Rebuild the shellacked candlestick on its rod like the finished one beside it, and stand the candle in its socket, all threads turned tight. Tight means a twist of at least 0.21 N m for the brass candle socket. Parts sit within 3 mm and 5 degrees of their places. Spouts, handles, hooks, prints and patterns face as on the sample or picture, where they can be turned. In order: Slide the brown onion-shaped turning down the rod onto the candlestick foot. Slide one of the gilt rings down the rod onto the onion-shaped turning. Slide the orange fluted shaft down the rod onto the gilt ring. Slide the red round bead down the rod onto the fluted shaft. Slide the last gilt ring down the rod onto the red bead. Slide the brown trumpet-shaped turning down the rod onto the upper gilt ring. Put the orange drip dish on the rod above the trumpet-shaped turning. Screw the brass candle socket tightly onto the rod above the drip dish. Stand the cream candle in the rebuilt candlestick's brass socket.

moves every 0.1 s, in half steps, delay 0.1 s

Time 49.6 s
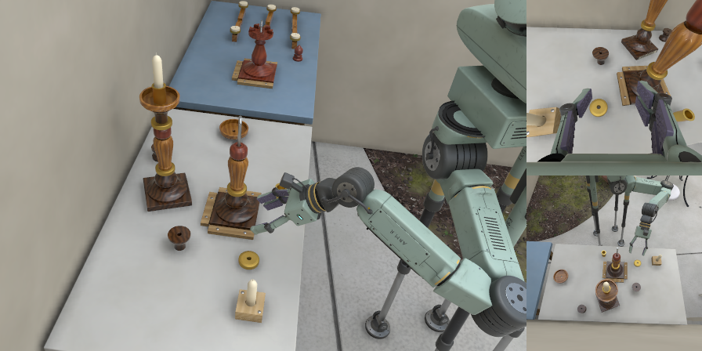C542 R513710450429566525523489597072e629696388

R502560473504480498500
R499544487504486498500
R496528495501492497500
R497512497
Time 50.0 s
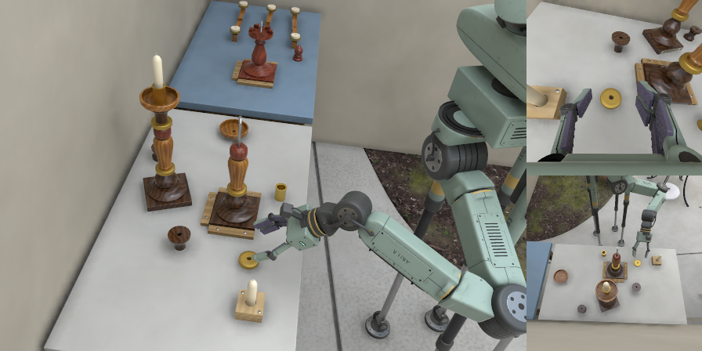C542 R513723444427566517509484598072e635706392

R498504501
hold
hold
R496510502
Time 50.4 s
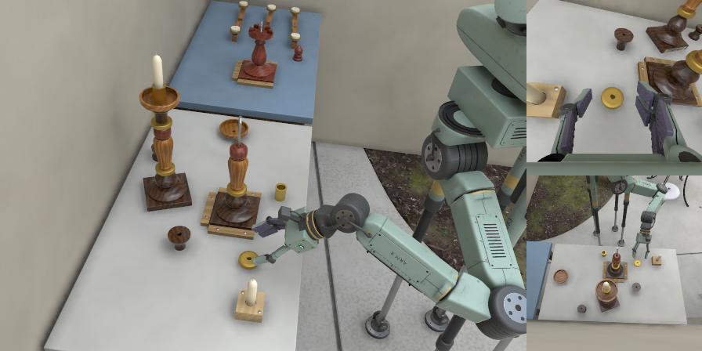C542 R513725444427567516508485599072e634707392

R490522502
R484536504
R480544504
R482542503
